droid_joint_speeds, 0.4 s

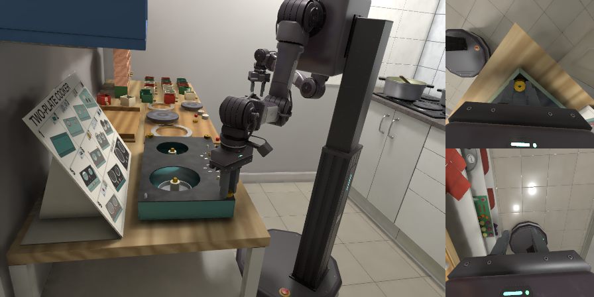R joints 8 -5 16 102 -22 -110 -137, 466 -279 99, 0 0 -100, -62 -78 0, 46. L joints -1 8 103 98 -4 -106 -104, -10 631 80, 0 0 -100, 9 100 0, 23. Torso joints 865. Base. Camera -390 1220 496, 52 -75 -40, -79 -60 10

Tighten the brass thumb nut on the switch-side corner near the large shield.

[0.00, 0.00, 0.00, 0.00, 0.00, 0.00, 0.00, 0.58, 0.10, 0.04, 0.15, -0.02, -0.41, -0.01, -0.71, 0.88, 0.000, 0.000, 0.000, 0.000]
